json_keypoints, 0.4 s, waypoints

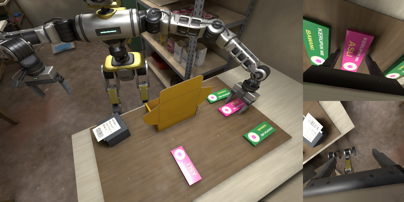R 345 -252 240, 0 0 -100, 0 -100 0, 110. L 379 609 29, 10 -24 -97, 92 38 0, 78. Base. Camera 809 164 662, -64 0 -77, 9 99 -7
{"right": {"points": [344.7, -252.5, 359.7, 344.7, -187.5, 239.7, 344.7, -317.5, 239.7]}, "left": {"points": [367.2, 638.2, 145.3, 424.2, 627.9, 29.5, 334.0, 590.6, 29.5]}, "base": [0.0, 0.0, 0.000]}

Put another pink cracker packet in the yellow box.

{"right": {"points": [344.7, -252.5, 359.6, 344.8, -187.5, 239.6, 344.7, -317.5, 239.7]}, "left": {"points": [367.4, 638.0, 145.6, 413.6, 623.3, 29.7, 344.9, 594.9, 29.8]}}
